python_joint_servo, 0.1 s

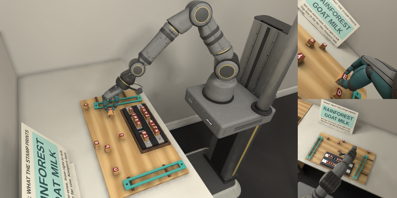R joints 36 31 25 109 2 1 -19, 563 -86 86, 11 1 -99, 99 -3 11, 6, tips 13 26 104, 13 51 105, 6 38 53. Torso joints 581. Base. Camera 732 646 754, -34 -70 -63, -92 40 5
arm.servo_j([0.632, 0.535, 0.437, 1.904, 0.029, 0.014, -0.325])
arm.gripper.move(0.006)
arm.move_thumb(0.013, 0.026, 0.104)
arm.move_index(0.013, 0.051, 0.105)
arm.move_middle(0.006, 0.038, 0.053)
torso.move(0.581)
base.move(0.000, 0.000, 0.000)

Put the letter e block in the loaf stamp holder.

arm.servo_j([1.128, 0.798, 0.979, 1.846, -0.195, 0.222, -0.676])
arm.gripper.move(0.000)
arm.move_thumb(0.014, 0.039, 0.100)
arm.move_index(0.015, 0.039, 0.101)
